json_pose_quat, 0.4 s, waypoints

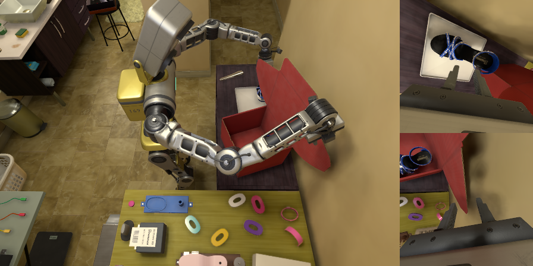R 626 -315 440, 44 11 -89, 87 20 45, 46. L 591 227 205, 10 -29 -95, 9 -95 30, 34. Base. Camera 215 -675 1113, -2 53 -85, 100 -6 -5
{"right": {"position": [0.626, -0.315, 0.440], "rotation": [0.141, 0.606, 0.761, 0.183], "gripper": 0.046}, "left": {"position": [0.591, 0.227, 0.205], "rotation": [0.151, 0.986, 0.050, 0.045], "gripper": 0.034}, "base": [0.000, 0.000, 0.000]}

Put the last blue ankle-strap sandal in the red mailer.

{"right": {"rotation": [0.141, 0.606, 0.761, 0.184]}, "left": {"position": [0.605, 0.191, 0.204], "rotation": [0.140, 0.989, 0.010, 0.054]}}
